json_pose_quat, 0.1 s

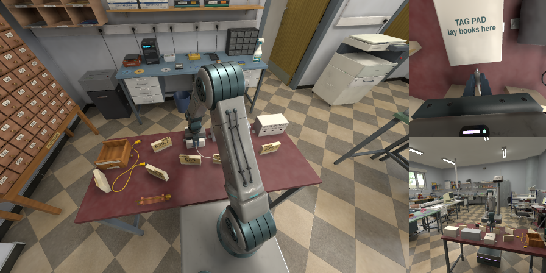R 516 115 77, -2 0 -100, 0 -100 0, 11. Base. Head -9 49. Camera 1 139 730, 65 -10 -75, -15 -99 0
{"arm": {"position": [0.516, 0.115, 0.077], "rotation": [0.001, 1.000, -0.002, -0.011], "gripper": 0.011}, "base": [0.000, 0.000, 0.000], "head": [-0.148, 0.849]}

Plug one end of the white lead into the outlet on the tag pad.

{"arm": {"position": [0.517, 0.115, 0.054], "rotation": [0.000, 1.000, -0.002, -0.009], "gripper": 0.000}}
